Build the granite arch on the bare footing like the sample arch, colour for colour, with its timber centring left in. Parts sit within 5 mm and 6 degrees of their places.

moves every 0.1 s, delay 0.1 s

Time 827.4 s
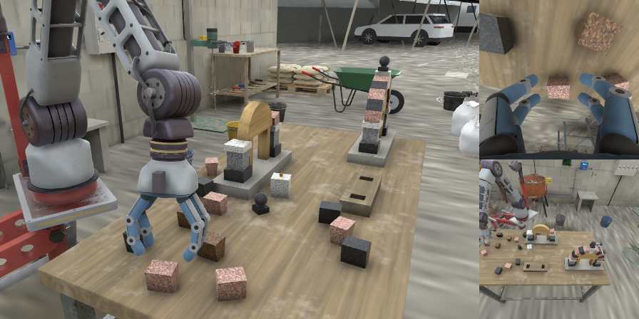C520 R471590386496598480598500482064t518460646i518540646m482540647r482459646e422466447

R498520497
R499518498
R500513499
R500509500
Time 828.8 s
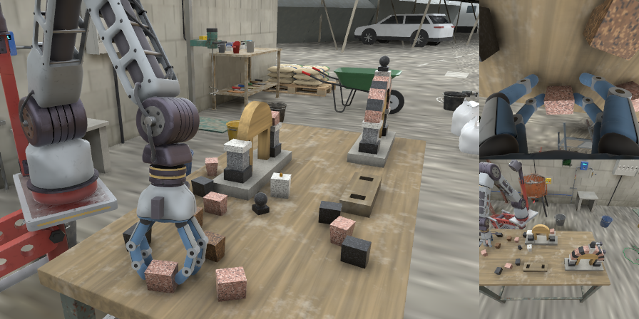C520 R471600384496598480598500482064t518460646i518540646m482528646r482472646e426470442

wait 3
R500496500
R500491501
R501482503
R503475507501500499500
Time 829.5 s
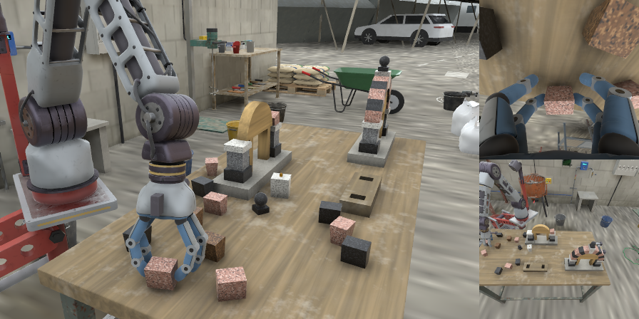C520 R471598385496598480598500482064t518460646i518540646m482528646r482472646e425469443

R506471518503501498500
R509471531506501497500
R512473542513502495500
R514476548519503492500
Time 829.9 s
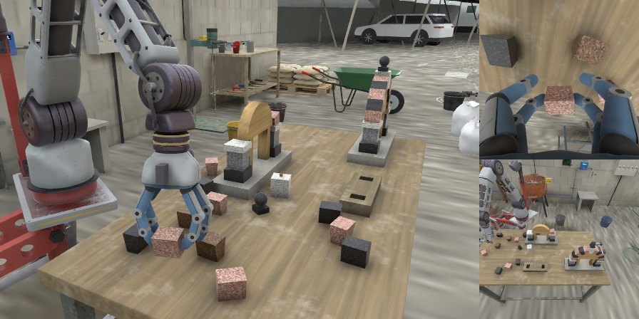C520 R473587394499599485598498481064t518460646i518540646m482528646r482472646e420464450

R515478549524505489500
R515479550527506488500
R515479550530506488500
R516479551531505489500
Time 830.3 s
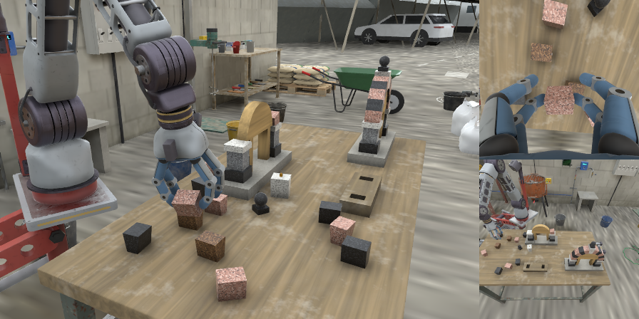C520 R480578414514598517596491473064t518460646i518540646m482528646r482472646e415461455

R516479551532505489500
R517479552532505489500
R516480552533505489500
R517480553533504490500
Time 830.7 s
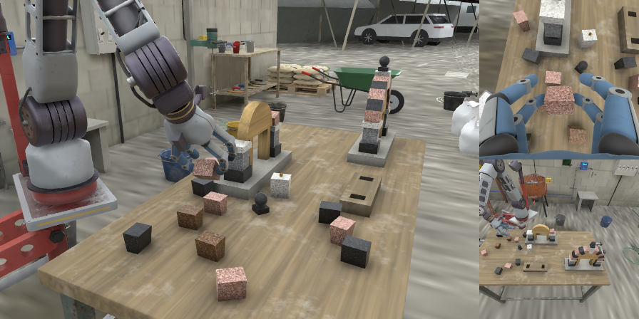C520 R487569436530579554592491463064t518460646i518540646m482528646r482472646e414461454

R517480553532503491500
R517481554530503492500
R517485553524502494500
R516490551517501496500
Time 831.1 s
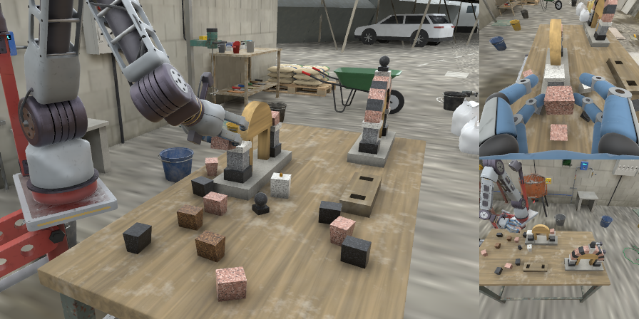C520 R494560459540546579590497456064t518460646i518540646m482528646r482472646e418463452

R513496540510501497500
R509502527506501499500
R505505514
R503505507
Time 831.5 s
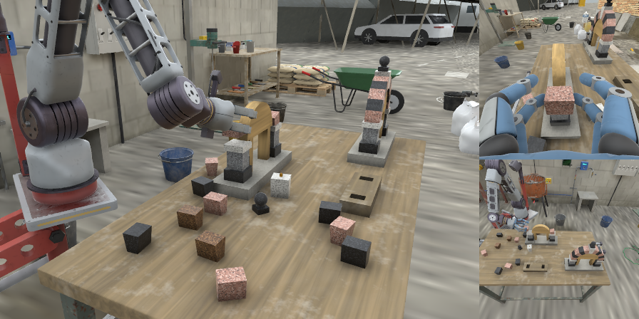C520 R499559473542535584589500455064t518460646i518540646m482528646r482472646e423464455

R501503503
hold
hold
hold
R501503501
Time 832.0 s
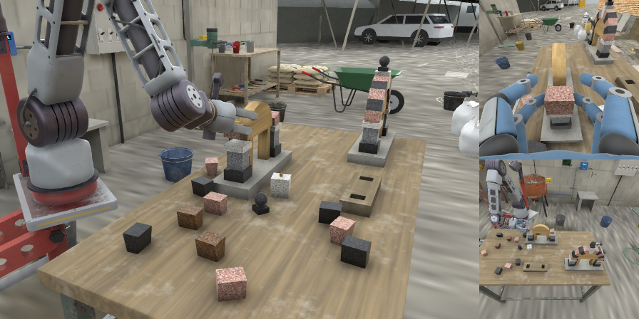C520 R499560475542534584589500455064t518460646i518540646m482528646r482472646e424464455

R502507503499500500500
R503509505
R503508505
R503508505
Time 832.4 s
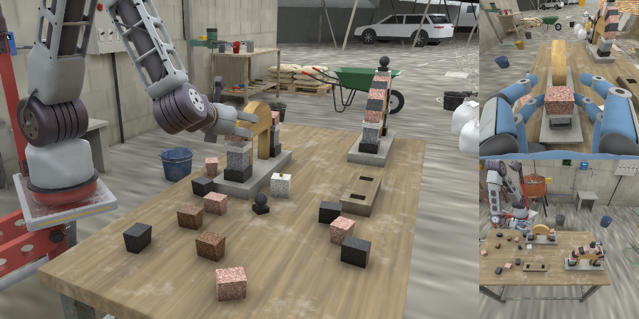C520 R500562476542535584589500455064t518460646i518540646m482528646r482472646e426465455

R502507504
R502505504
R502504503
R501503502
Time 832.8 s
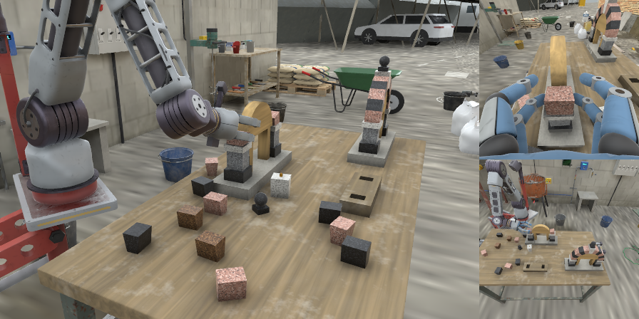C520 R501565478542535584589500455064t518460646i518540646m482528646r482472646e428466455

hold
R500501501
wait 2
R500501500
hold
Rt500499500i500501500m500514500r500486500
Rm500515500r500485500
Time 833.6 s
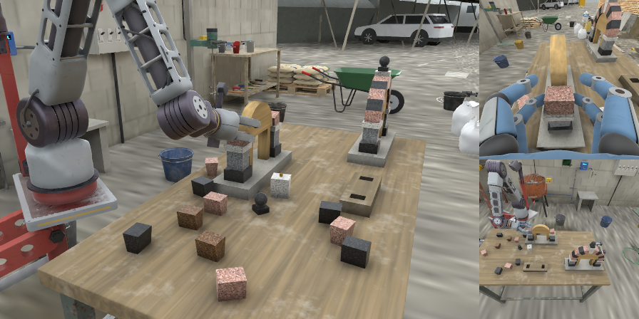C520 R501565478542535584589500455064t518460646i518540646m482528646r482472646e429466455

Rm500517501r500484501
Rm500512500r500488500
Rm500503500r500497500
Rm500498500r500502500
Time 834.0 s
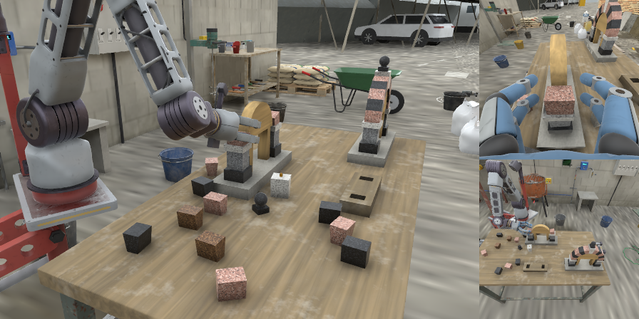C520 R501566478542535584589500455065t518459646i518541646m482545646r482456646e429466454

Rm500496500
hold
hold
hold
R499497498m500499500r500501500
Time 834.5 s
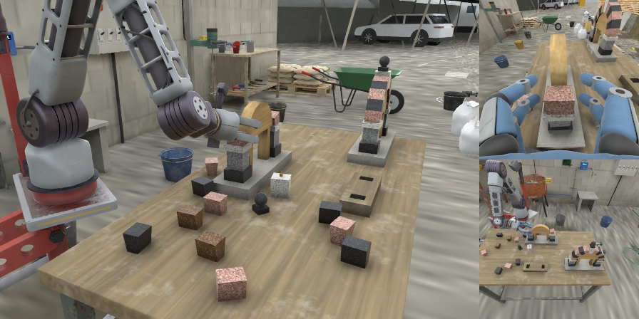C520 R501566478542535584589500455065t518459646i518541646m482542646r482458646e429466454

R498492495
R495482489
R493475484
R496474480499499500500
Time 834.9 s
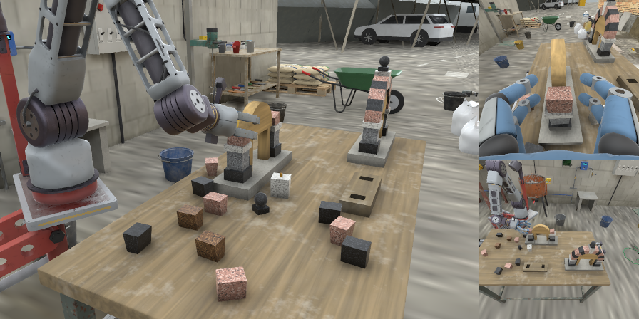C520 R500561475542535584589500455065t518459646i518541646m482541646r482459646e426465455

R503481478498499501500
R518495475495499502500
R533509472491498503500
R546520469487497505500
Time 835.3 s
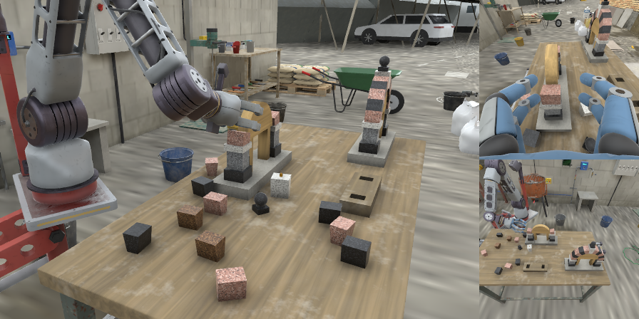C520 R504556466540540582590499456065t518459646i518541646m482541646r482459646e422464454

R551523466483496506500
R554525465481496507500
R554525465481495507500
R554525466481495507500
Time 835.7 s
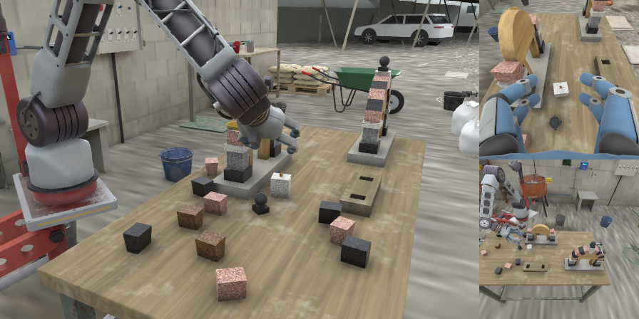C520 R524565452531561573593498462065t518459646i518541646m482541646r482459646e436472449

R554526466482495507500
R551527469484496506500
R546529472488497505500
R533526482493498503500
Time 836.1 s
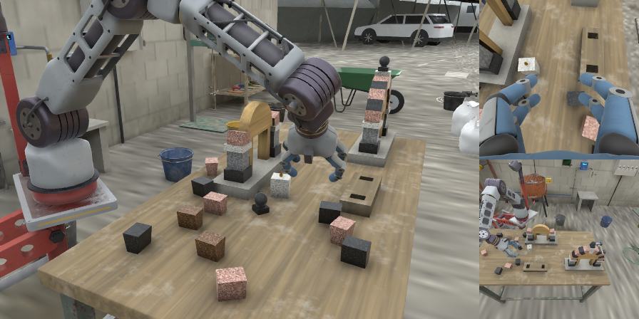C520 R544576438519579558595500469065t518459646i518541646m482541646r482459646e454488444

R520523491496499501500
R509515498
R504510501
hold
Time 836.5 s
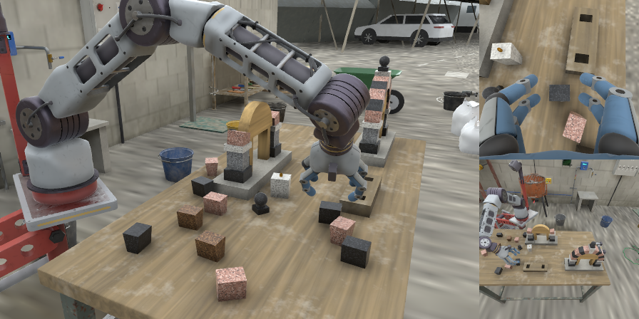C520 R552585434517582555596500471065t518459646i518541646m482541646r482459646e463499441

R500501501
hold
hold
R500506501500501500500
R500512502
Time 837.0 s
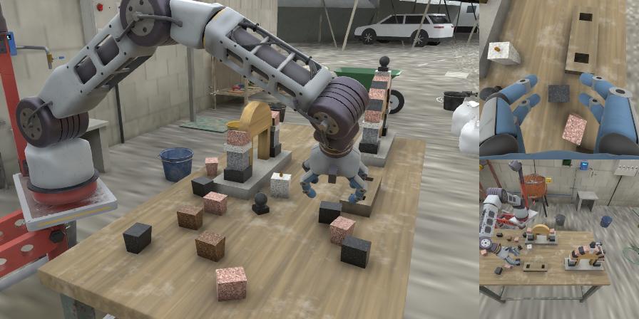C520 R552585435517582555596499471065t518459646i518541646m482541646r482459646e463500441

R500518504500501500500
R500518504
R500518504500501500500
R501515503
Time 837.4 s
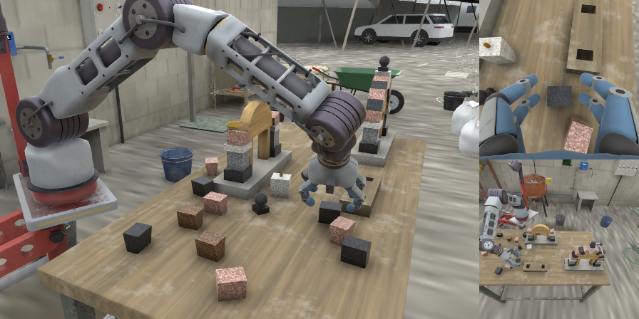C520 R552592436518582554595499469065t518459646i518541646m482541646r482459646e464501441

R501511503
R501507502
hold
R500501500
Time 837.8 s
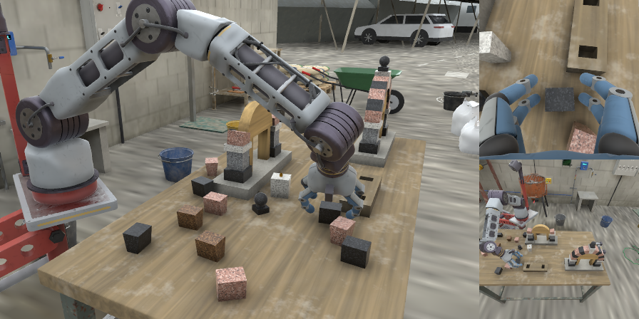C520 R552596437518582554595499469065t518459646i518541646m482541646r482459646e465503441

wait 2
Rm500487500r500513500
Rm500488501r500514500
Rm500482497r500518497
Rm500483496r500517496
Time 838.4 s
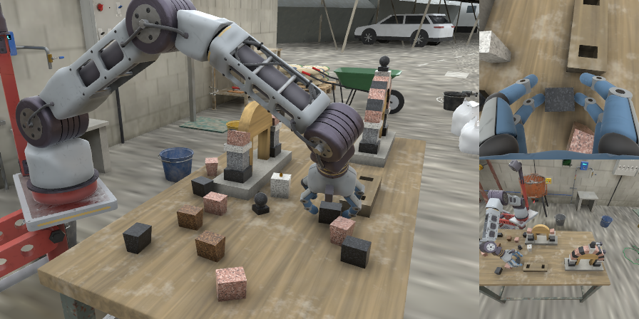C520 R552596437518582554595499469065t518459646i518541646m482531647r482469646e465503441

Rm500483495r500517495
R500500500m500483495r500517495
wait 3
R500495500
R500490502
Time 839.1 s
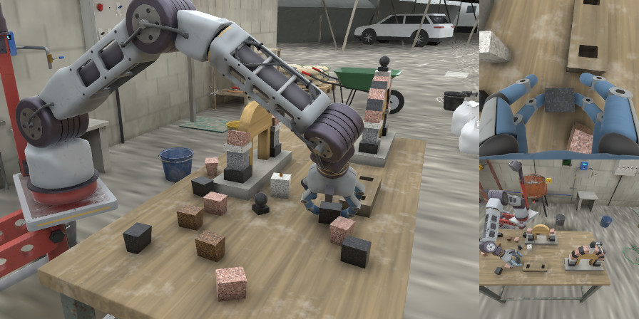C520 R552596437518582554595500469065t518459646i518541646m482528646r482473645e465503441

R502479507
R504469514499500500500
R506456526496500502500
R507450537492501504500
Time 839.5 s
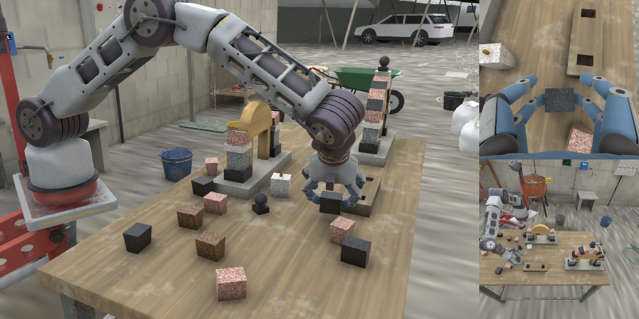C520 R553589440518582554595499469065t518459646i518541646m482528646r482473645e464499444

R508447545487501506500
R508449548483502508500
R507453553479502510500
R504458556478502510500
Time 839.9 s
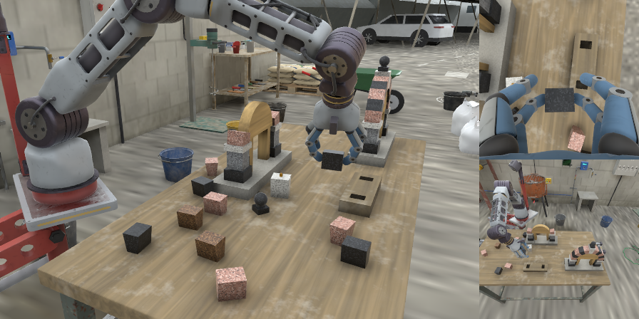C520 R556569456512591540594502467065t518459646i518541646m482528646r482473645e461489458

R500465560477502510500
R496471563477503510500
R490480567476503510500
R485488568476503510500
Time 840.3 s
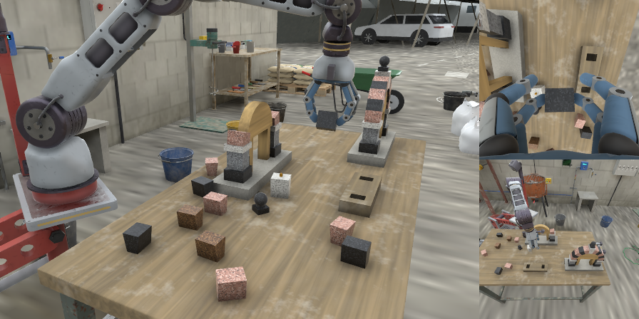C520 R556555479500600509593504463065t518459646i518541646m482528646r482473645e462486478

R478494568476503509500
R473499566476503509500
R467500563478502508500
R465502560480502508500
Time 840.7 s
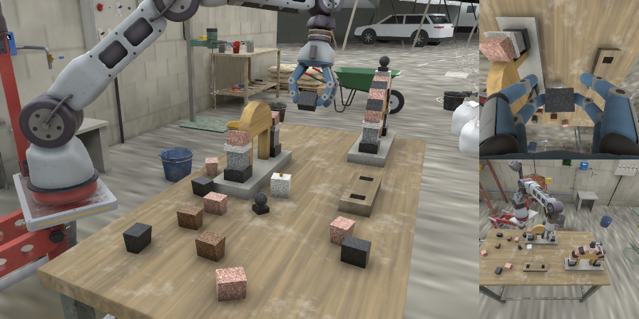C520 R547551505487596477591502458065t518459646i518541646m482528646r482473645e463490499

R463505553485501506500
R465509545490501504500
R471510529495501502500
R482512516
